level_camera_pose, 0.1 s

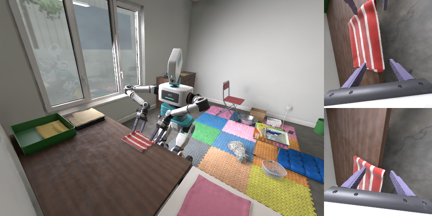R -203 715 1037, -28 76 -59, 47 64 61, 92. L -43 715 915, -50 76 -42, 46 65 61, 89. Base. Camera 1478, 1 41 91, 100 -3 0
R449679509472576441547564561092 L489679479450576458546565561089 B500500500

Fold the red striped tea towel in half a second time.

R448679508472575440547565560080 L488678477450575457546565560082
